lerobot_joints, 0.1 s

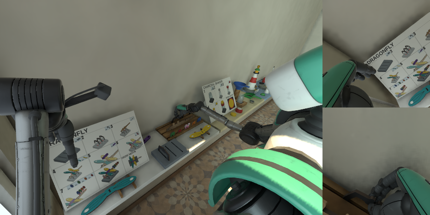R joints 35 21 -16 69 18 -43 10, 678 -283 867, 28 -1 -96, 96 0 28, 2, tips 15 38 124, 23 55 126, 7 55 125, -10 40 64, -22 39 58. L joints 24 70 21 113 74 -101 15, 410 427 1204, 0 0 -100, -100 0 0, 96, tips 15 12 123, 21 -106 124, 4 -106 125, -13 -107 122, -28 -104 102. Torso joints 312. Base. Camera 54 424 1498, 65 -56 -51, -63 -77 4
{"right_j1.pos": 34.8, "right_j2.pos": 21.5, "right_j3.pos": -16.0, "right_j4.pos": 69.5, "right_j5.pos": 18.3, "right_j6.pos": -43.3, "right_j7.pos": 9.7, "right_grip.pos": 2, "right_thumb_x.pos": 15.3, "right_thumb_y.pos": 37.9, "right_thumb_z.pos": 124.3, "right_index_x.pos": 23.2, "right_index_y.pos": 54.9, "right_index_z.pos": 125.5, "right_middle_x.pos": 6.6, "right_middle_y.pos": 54.6, "right_middle_z.pos": 125.5, "right_ring_x.pos": -9.6, "right_ring_y.pos": 40.4, "right_ring_z.pos": 64.0, "right_little_x.pos": -21.6, "right_little_y.pos": 39.4, "right_little_z.pos": 57.9, "left_j1.pos": 24.3, "left_j2.pos": 70.5, "left_j3.pos": 21.4, "left_j4.pos": 113.1, "left_j5.pos": 74.4, "left_j6.pos": -101.2, "left_j7.pos": 15.3, "left_grip.pos": 100, "left_thumb_x.pos": 15.0, "left_thumb_y.pos": 12.0, "left_thumb_z.pos": 123.1, "left_index_x.pos": 21.1, "left_index_y.pos": -105.7, "left_index_z.pos": 124.2, "left_middle_x.pos": 4.0, "left_middle_y.pos": -106.2, "left_middle_z.pos": 125.3, "left_ring_x.pos": -12.6, "left_ring_y.pos": -106.9, "left_ring_z.pos": 121.5, "left_little_x.pos": -28.2, "left_little_y.pos": -104.4, "left_little_z.pos": 102.2, "t1.pos": 312.5, "forward.pos": 0.0, "left.pos": 0.0, "turn_left.pos": 0.0}

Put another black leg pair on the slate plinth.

{"right_j1.pos": 34.8, "right_j2.pos": 21.7, "right_j3.pos": -15.9, "right_j4.pos": 70.3, "right_j5.pos": 18.5, "right_j6.pos": -44.3, "right_j7.pos": 9.8, "right_grip.pos": 0, "right_thumb_x.pos": 16.3, "right_thumb_y.pos": 50.5, "right_thumb_z.pos": 120.5, "right_index_x.pos": 23.0, "right_index_y.pos": 49.4, "right_index_z.pos": 123.0, "right_middle_x.pos": 5.5, "right_middle_y.pos": 49.1, "right_middle_z.pos": 122.4, "right_ring_x.pos": -9.6, "right_ring_y.pos": 40.4, "right_ring_z.pos": 61.1, "right_little_x.pos": -21.0, "right_little_y.pos": 39.3, "right_little_z.pos": 56.4, "left_j1.pos": 24.4, "left_j2.pos": 70.5, "left_j3.pos": 21.3, "left_j4.pos": 113.1, "left_j5.pos": 74.4, "left_j6.pos": -101.1, "left_j7.pos": 15.4, "left_grip.pos": 100, "left_thumb_x.pos": 15.0, "left_thumb_y.pos": 12.0, "left_thumb_z.pos": 123.1, "left_index_x.pos": 21.1, "left_index_y.pos": -105.7, "left_index_z.pos": 124.2, "left_middle_x.pos": 4.0, "left_middle_y.pos": -106.2, "left_middle_z.pos": 125.3, "left_ring_x.pos": -12.6, "left_ring_y.pos": -106.9, "left_ring_z.pos": 121.5, "left_little_x.pos": -28.2, "left_little_y.pos": -104.4, "left_little_z.pos": 102.2, "t1.pos": 312.5, "forward.pos": 0.0, "left.pos": 0.0, "turn_left.pos": 0.0}
